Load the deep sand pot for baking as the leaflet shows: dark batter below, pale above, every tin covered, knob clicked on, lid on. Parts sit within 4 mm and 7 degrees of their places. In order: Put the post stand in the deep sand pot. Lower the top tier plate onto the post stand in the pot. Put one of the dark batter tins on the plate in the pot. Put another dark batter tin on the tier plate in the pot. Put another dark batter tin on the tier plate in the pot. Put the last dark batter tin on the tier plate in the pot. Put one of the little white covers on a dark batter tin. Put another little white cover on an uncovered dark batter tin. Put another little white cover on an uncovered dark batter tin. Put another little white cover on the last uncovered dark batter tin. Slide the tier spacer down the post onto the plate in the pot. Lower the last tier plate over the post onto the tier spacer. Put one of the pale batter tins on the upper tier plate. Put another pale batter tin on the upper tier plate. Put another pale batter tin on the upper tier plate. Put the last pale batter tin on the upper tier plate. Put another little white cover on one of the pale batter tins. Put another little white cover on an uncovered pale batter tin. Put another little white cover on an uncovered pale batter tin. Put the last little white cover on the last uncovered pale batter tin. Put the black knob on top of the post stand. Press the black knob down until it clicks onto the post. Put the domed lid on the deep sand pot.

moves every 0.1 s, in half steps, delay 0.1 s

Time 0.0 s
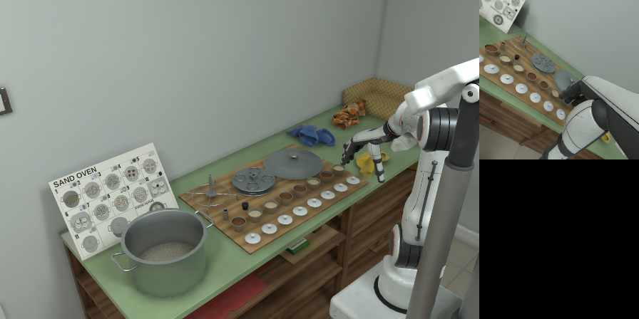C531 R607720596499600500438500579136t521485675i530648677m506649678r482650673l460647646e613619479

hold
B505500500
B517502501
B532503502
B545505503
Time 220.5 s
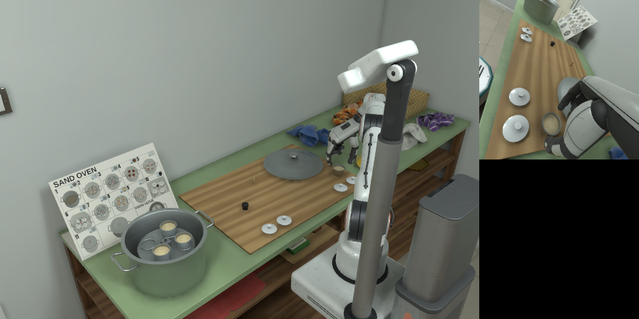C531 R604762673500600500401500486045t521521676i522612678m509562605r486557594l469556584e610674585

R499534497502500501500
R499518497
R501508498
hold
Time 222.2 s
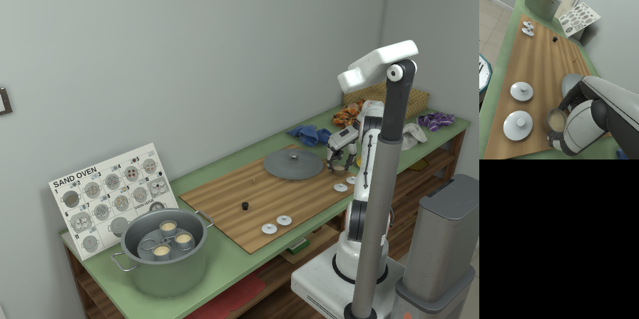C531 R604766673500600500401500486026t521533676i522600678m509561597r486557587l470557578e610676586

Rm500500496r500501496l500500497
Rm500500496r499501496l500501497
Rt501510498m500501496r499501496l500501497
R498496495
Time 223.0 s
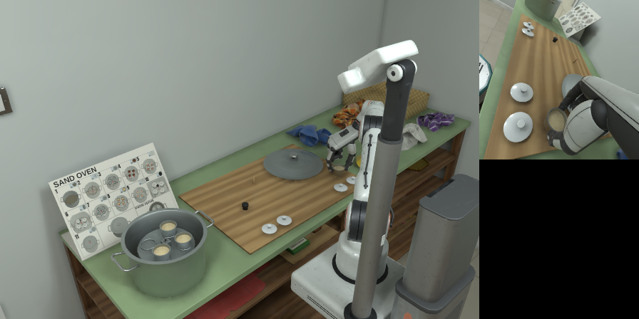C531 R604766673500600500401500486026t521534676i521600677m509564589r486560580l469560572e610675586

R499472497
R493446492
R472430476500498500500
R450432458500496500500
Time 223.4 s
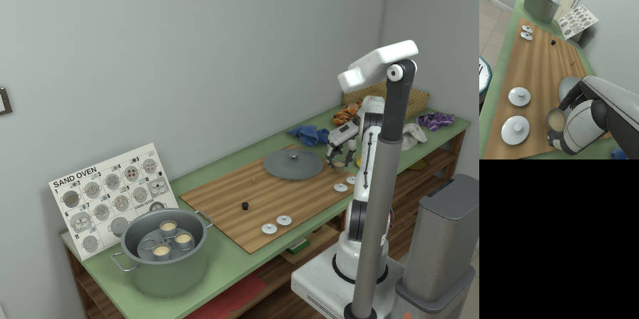C531 R600756670500600501401500485026t521534676i521600677m509564589r486560580l469560572e608668583

R430444445500492500500
R419460435498488499500
R416476433497486501500
R416480433497486501500
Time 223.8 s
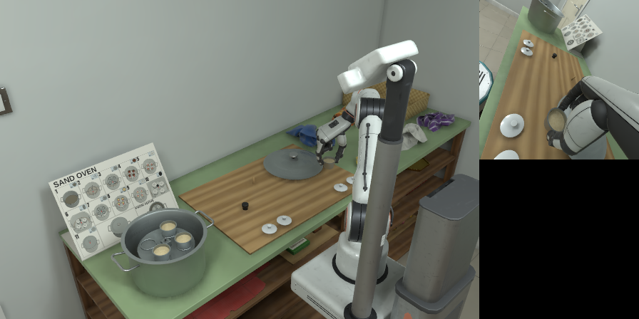C531 R585749659500600501403501478026t521534676i521600677m509564589r486560580l469560572e600651573

R415480430497486501500
R413478429497484501500
R414480432499484502500
R414482432499484502500
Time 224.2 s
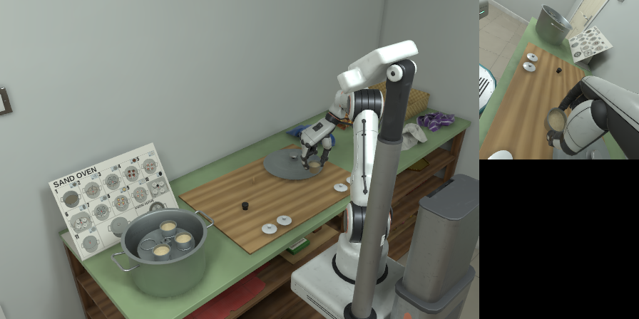C531 R565744643501600502406501465026t521534676i521600677m509564589r486560580l469560572e591640563

R416482433497484501500
R416480433497482501500
R416480433496482503500
R415480430496482503500
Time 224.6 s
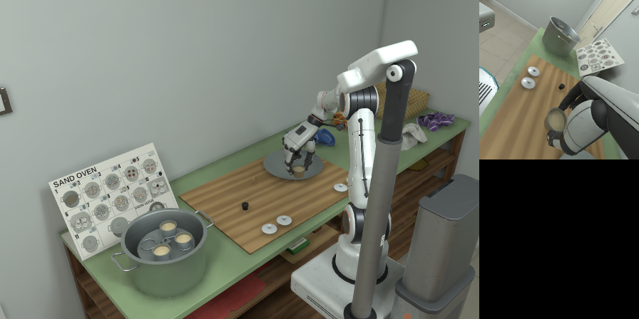C531 R548741630500600501411501455026t521534676i521600677m509564589r486560580l469560572e584634555

R416482433497482501500
R414482432499480502500
R414480432499480502500
R416480433499482502500
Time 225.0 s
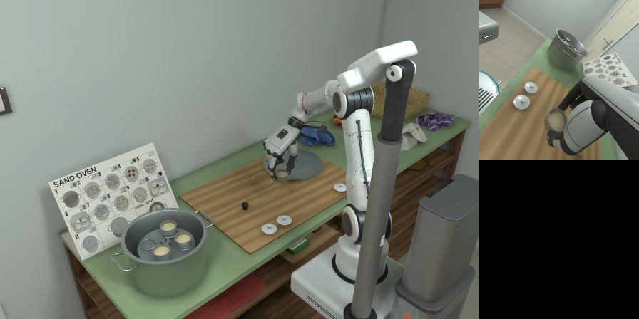C531 R530737616501600501418501443026t521534676i521600677m509564589r486560580l469560572e577630547

R417482434497482501500
R416480433496480503500
R416480433498480504500
R416480433499482502500
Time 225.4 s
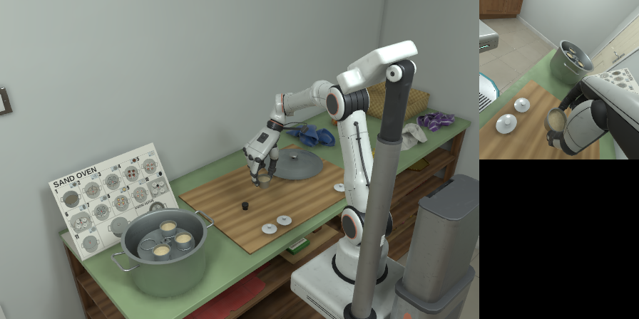C531 R510733600500600501428501430026t521534676i521600677m509564589r486560580l469560572e572628541

R416482433499482502500
R415482434499482502500
R417480435499482502500
R417480434498482504500t500510498r499501499
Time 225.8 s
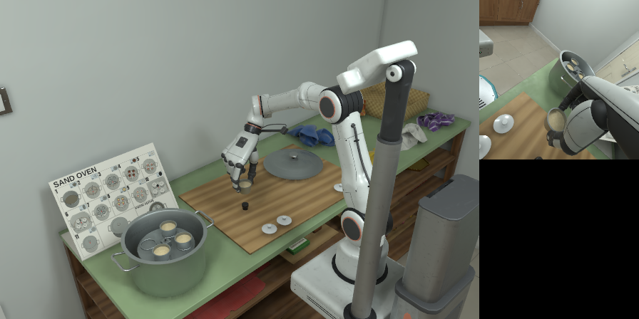C531 R493729588501600501437501422026t521534676i521600677m509564589r486560580l469560572e566628537

R417482434496482503500
R418484436499482502500
R417484435499482502500
R416484433498482504500
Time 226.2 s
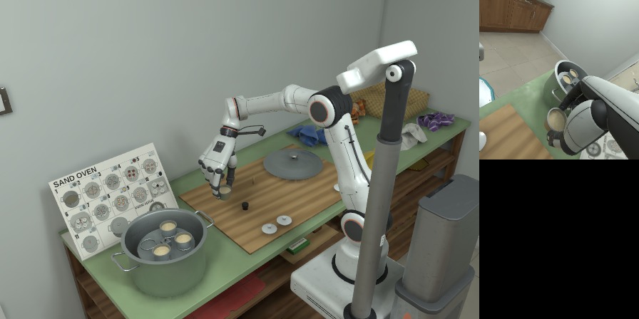C531 R475726574501600501449501414026t521534676i521600677m509564589r485561579l469560572e558630536

R416486433498482504500
R419490435499484502500
R417492435499484502500
R417492435498484504500
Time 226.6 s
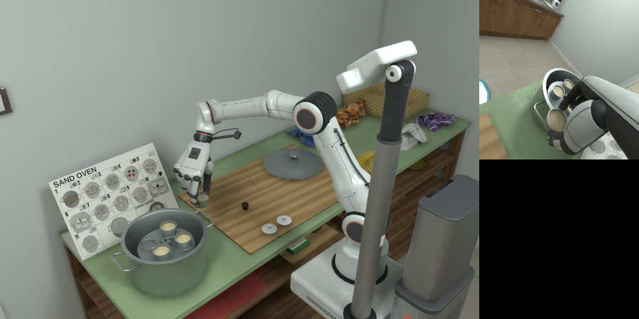C531 R456724559501600500460501408026t521534676i521600677m509564589r485561579l469560572e547635535

R417494435498484504500
R419494435501486503500
R417496434501486503500
R417498435498486504500
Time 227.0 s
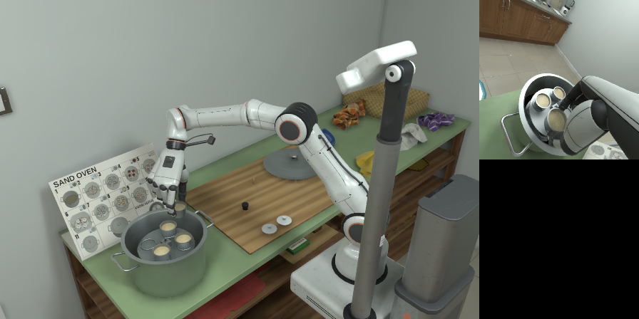C531 R435723543501600501473501404026t521534676i521600677m509564589r485561579l469560572e533643533

R419500439498488504500
R423502441498490504500
R437508448500494504500
R455516465
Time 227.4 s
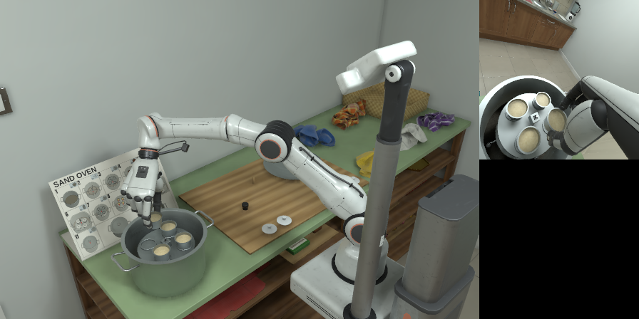C531 R421725532501600500479500402026t521534676i521600677m509564589r485561579l469560572e520656531

R477510483
R495502497499500502500
hold
hold
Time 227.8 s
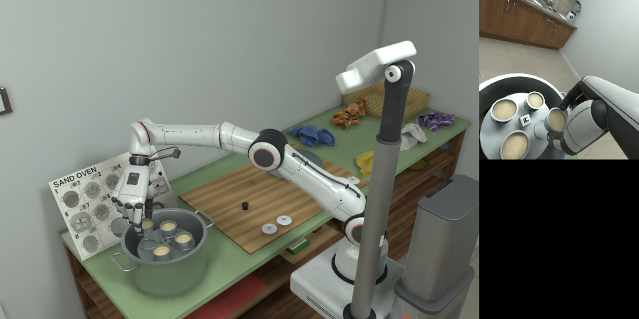C531 R418726530501600500480500402026t521534676i521600677m509564589r485561579l469560572e517659530

hold
R502498501499500502500
R501506503
R500524504499500502500
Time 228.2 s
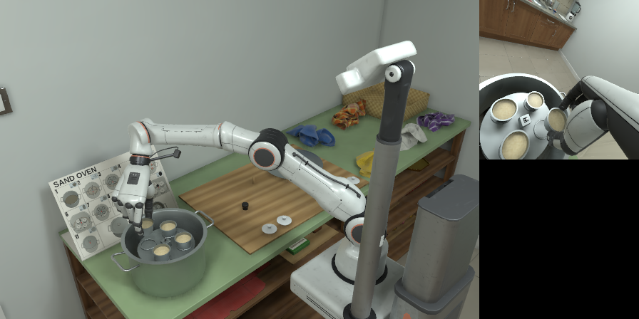C531 R417728530500600500480500402026t521534676i521600677m509564589r485561579l469560572e517659531

R501542503
R502554501
R503548499
R503534499
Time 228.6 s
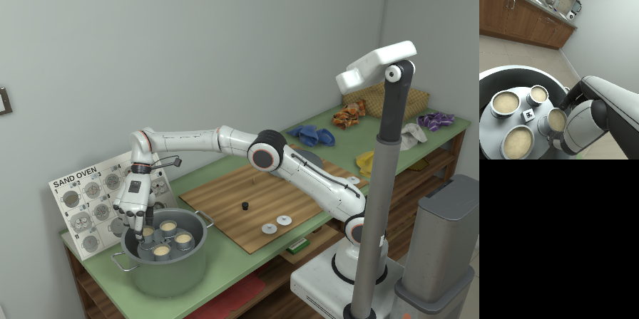C531 R417738530500600499480499402026t521534676i521600677m509564589r485561579l469560572e516661531

R502516501
R501508503
Rt500505499i501495499
R502498501t499500500i500499500
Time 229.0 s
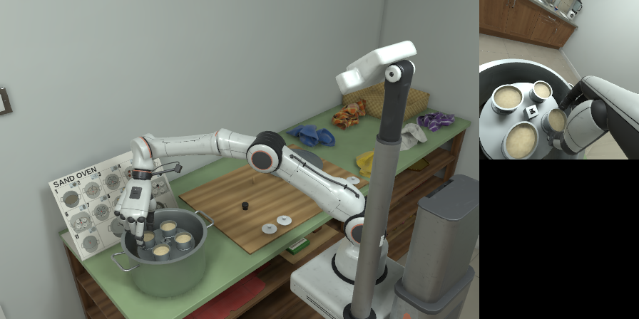C531 R417741531500600499480499402026t521534676i521600677m509564589r485561579l469560572e516662531

Rt500499500i500501500
Rt500499500i500502500
Rt500498500i500502500
Rt500497500i500502500
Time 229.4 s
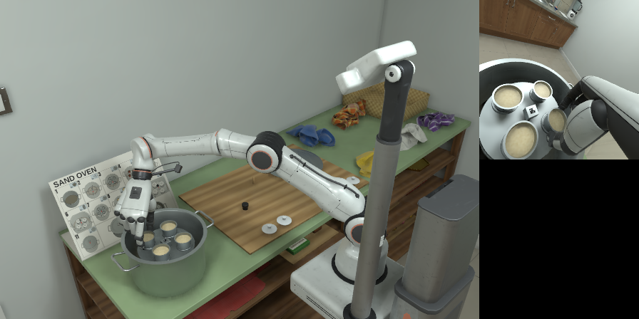C531 R417741531500600499479499402030t521532676i521602678m509564589r485561579l469560572e516662531

Rt500493500i500506500m500499506r500498505l501498505
Rm500499508l500498504
Rt501495500m500500508r501498510l500497508
Rm500500508r500499507l500499505
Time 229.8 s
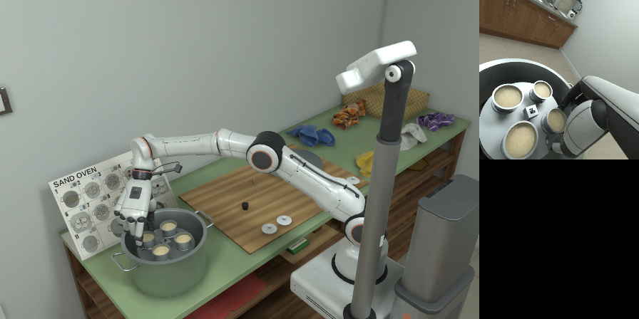C531 R417740531500600499480499402039t521525676i521608678m509563597r486558586l469557577e516662531

Rm500499507r500500505l500501504
Rm500499506r500500503l501500502
Rr500500503l501500502
hold
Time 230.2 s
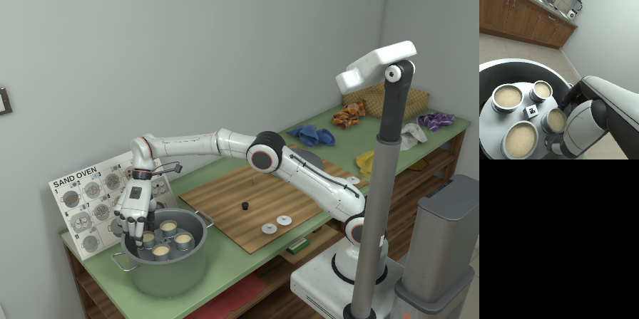C531 R417741531500600499480499402039t522524676i521608678m509562605r486558593l469557583e516662531

Rr500499502l501499502
hold
R504498500
R506498501l500500501
R505498503
hold
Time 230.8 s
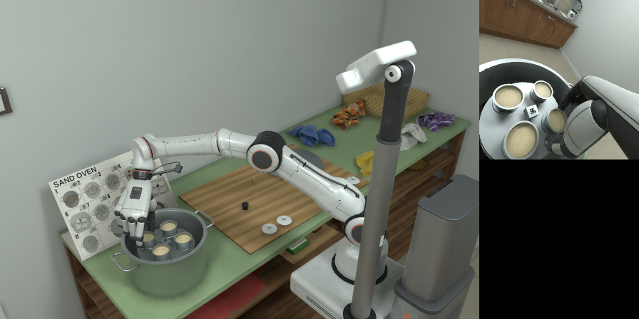C531 R417741531500600499479499402039t522524676i521608678m509562605r486557594l470556584e516661531

hold
hold
R503474499
R503448499
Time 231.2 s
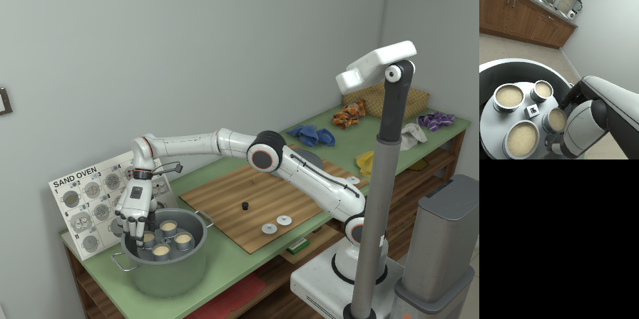C531 R417739531500600499480499402039t522524676i521608678m509562605r486557594l469556585e516661531

R503434499
R503440499
R503460499
hold
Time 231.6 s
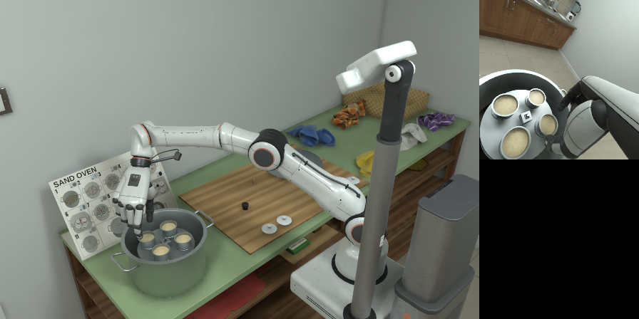C531 R417727531499600499479499402039t522524676i521608678m509562605r486557594l469556585e517660531

hold
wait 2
Rt500499501i500502501
Rt499490502i499512502
Rt500477502i500524502
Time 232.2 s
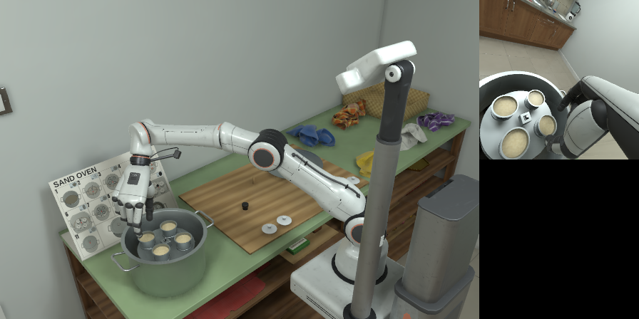C531 R417727531499600499480499402042t522523677i521610678m509562605r486557594l469556585e517660531

Rt500472500i500533498
Rt500473497i501522497
Rt500482497i501514497
hold
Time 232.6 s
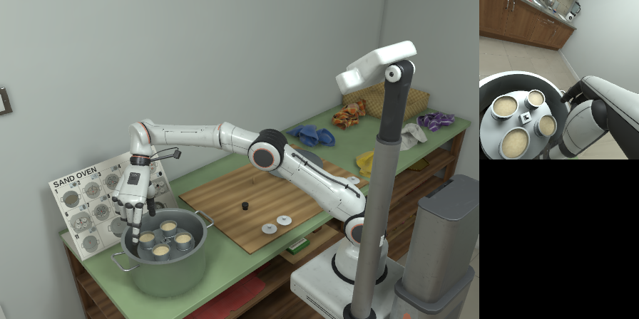C531 R417727531500600499480499402092t521490677i521644677m509562605r486557594l469556585e517660531

hold
hold
R504472500t500507502i500488502
R512450504t500513502i499482502
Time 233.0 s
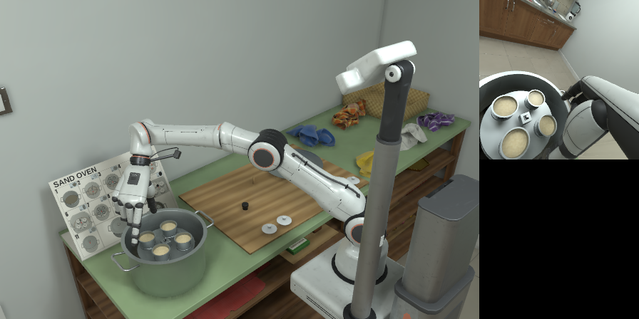C531 R417727531500600499480499402099t521484675i522648676m509562605r486557594l469556585e517660531

R537452515500502500500t500516501i499485501
R565470528500506500500t500511500i500489500
R584482538500512500500t500509500i500489500
R592490540498514499500t500511500i500489500
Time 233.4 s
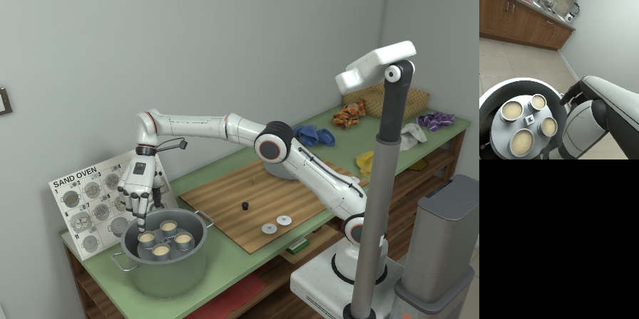C531 R426719535499600500476499403071t521502677i521627678m509562605r486557594l469556585e529646531

R596498542499516497500t500511500i500489500
R597500543501518498500t500509500i500489494
R601502544501520498500t500509500i500488487
R601504544499522497500t500509496i502488480
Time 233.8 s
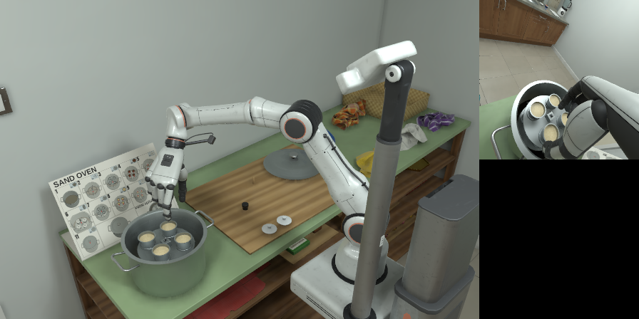C531 R446718544498600500464499407050t521514677i521610674m509562605r486557594l469556585e547633529

R596512544499522497500t500509490i502490485
R593520542501522498500t501510482i502490492
R594528541502522496500i501492498
R592532540499522497500t501506488
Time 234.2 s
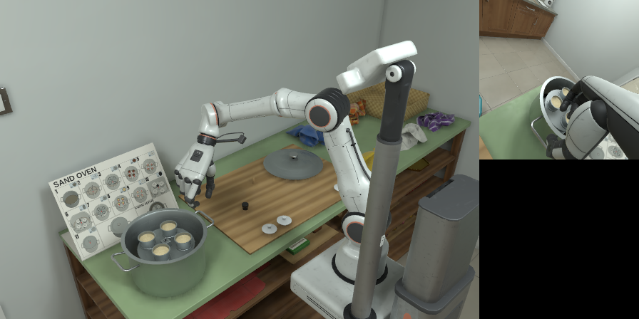C531 R467722554498600500448499415029t523528663i524596656m509562605r486557594l469556585e562626526

R588540540499522497500t501509494i500497500
R588548540501522498500t502511497
R581554536501520498500t500498502
R581560536502522496500t500499499i500497499m500500499r500500498l501500499
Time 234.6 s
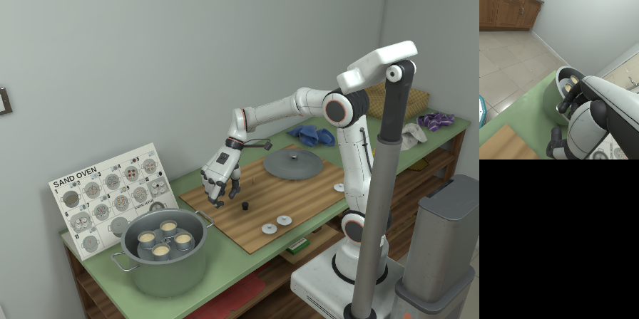C531 R486732562499600499434498425017t524539655i524592656m509562605r486557594l469556585e571623525

R575562533502522496500t500501499i500499500m499500500r500501500l501500500
R573564532501520498500t500503499
R575566533501520498500t500505499i500498499m500500499r500500499l500500499
R575566533503518499500t501503500i500501500m500500501r500499500l500499500
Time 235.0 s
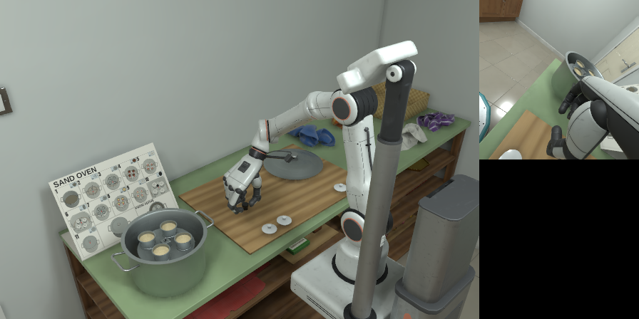C531 R502746570499600499423499436017t524538655i525591656m509562605r486557594l470556584e574623527

R572564531503516499500i500499500m500500501
R565560530501514498500t500503499i500498499m500500498r500501498l500500498
R553546524501512498500t500501500i500501500m500501500r500501500l500500501
R539534516502508496500l500500501
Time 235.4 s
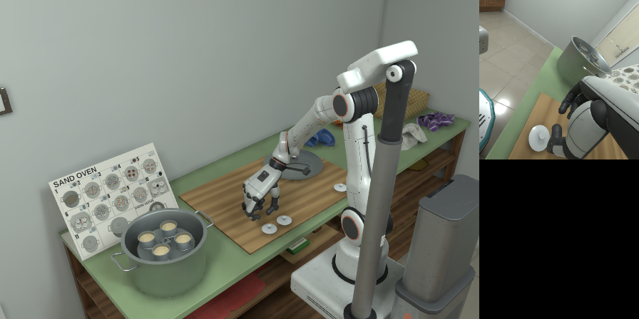C531 R517759577499600499416498446012t524542654i525589655m509561604r486557592l470555583e575624533

R520516509m500500502
R507504504503500499500
hold
hold
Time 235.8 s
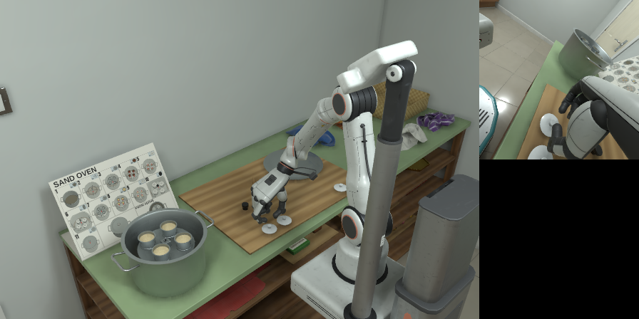C531 R521763578500600500414499449014t524542654i525591656m509562605r486557593l469555585e576625534

hold
hold
R498500499
hold
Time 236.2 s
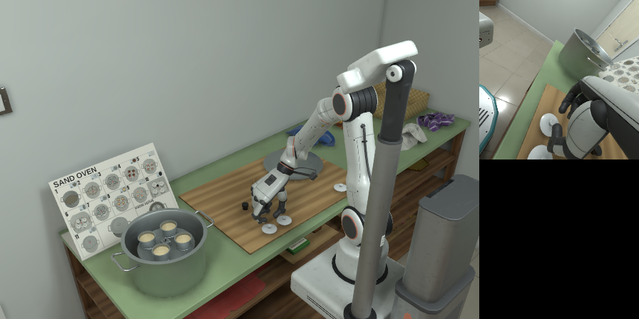C531 R521763578500600500414500448014t524542654i525591656m509562605r486557593l469555585e576625534

hold
hold
R499514502
R496528503500502500500
R497538501
